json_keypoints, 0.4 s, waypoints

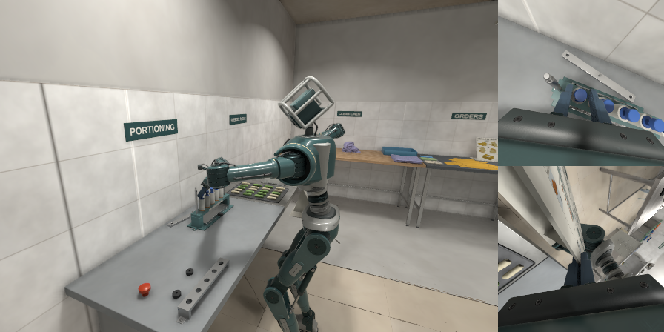R 108 -409 188, -40 61 -68, -87 -1 50, 2. L 545 183 174, 56 10 -82, 18 -98 0, 31. Base. Camera -157 1169 638, 38 -89 -25, -92 -40 1
{"right": {"points": [156.3, -482.2, 269.4, 118.0, -408.6, 182.0, 98.5, -408.8, 193.2]}, "left": {"points": [477.6, 170.7, 272.7, 549.7, 157.6, 174.3, 540.6, 208.2, 174.3]}, "base": [0.0, 0.0, 0.000]}

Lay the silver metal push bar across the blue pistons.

{"right": {"points": [156.4, -482.3, 269.5, 116.9, -408.7, 182.7, 99.4, -408.8, 192.9]}, "left": {"points": [489.3, 163.2, 299.7, 557.7, 148.5, 198.9, 549.8, 199.2, 199.2]}}
